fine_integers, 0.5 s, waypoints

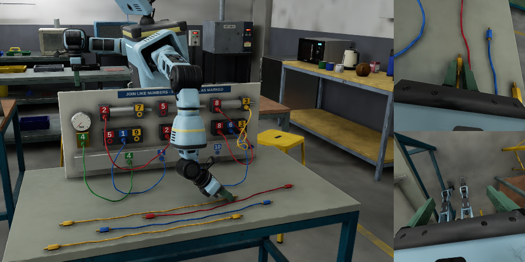R 345 -120 326, 0 0 -100, 0 -100 0, 110. L -139 668 15, -78 1 -63, 1 100 0, 13. Base. Camera 395 1833 671, -31 -90 -30, -95 32 1
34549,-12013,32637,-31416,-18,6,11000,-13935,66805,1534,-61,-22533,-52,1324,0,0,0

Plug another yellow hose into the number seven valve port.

34555,-11992,32635,-31418,-17,8,11000,-12961,65077,6195,1265,-22539,558,31,4,11,-1
